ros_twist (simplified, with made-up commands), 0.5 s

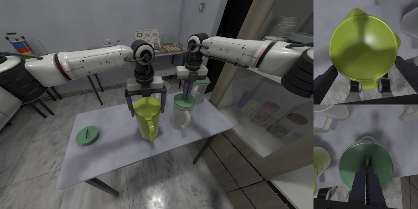R 593 -153 991, 0 -1 -100, 3 -100 1, 4. L 490 43 989, 0 0 -100, 16 -99 0, 126. Base. Head 0 43. Camera 153 0 1349, 73 0 -68, 0 -100 0

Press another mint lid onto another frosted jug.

right_twist: {linear: {x: 0.000, y: 0.000, z: -0.002}, angular: {x: 0.00, y: 0.00, z: 0.00}}
right_gripper: {position: 0.000}
left_twist: {linear: {x: -0.003, y: 0.000, z: 0.000}, angular: {x: 0.00, y: 0.00, z: 0.00}}
left_gripper: {position: 0.128}
cmd_vel: {linear: {x: 0.000, y: 0.000}, angular: {z: 0.000}}
head: {pan: 0.00, tilt: 0.00}
